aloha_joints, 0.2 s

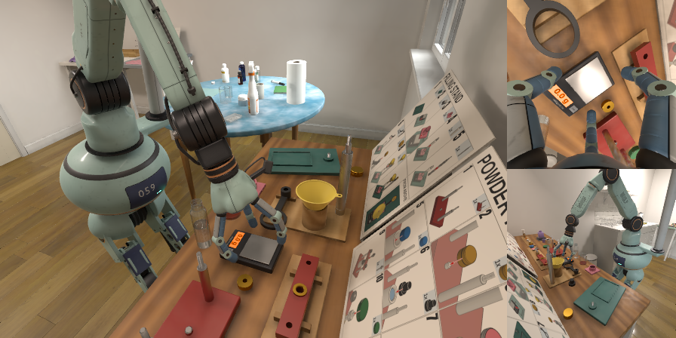R joints 11 28 112 31 17 10, 519 -75 47, 33 6 -94, 62 -76 17, 97, tips 0 -56 147, 49 28 147, -49 28 147. Torso joints 280. Base. Camera 766 -400 463, -50 69 -53, 83 56 -6
[0.197, 0.482, 1.946, 0.540, 0.298, 0.176, 0.68, 0.000, -0.056, 0.147, 0.049, 0.028, 0.147, -0.049, 0.028, 0.147, 0.280, 0.000, 0.000, 0.000]

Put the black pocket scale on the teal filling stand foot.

[0.192, 0.517, 1.939, 0.590, 0.270, 0.128, 0.68, 0.000, -0.056, 0.147, 0.048, 0.028, 0.147, -0.048, 0.028, 0.147, 0.280, 0.000, 0.000, 0.000]
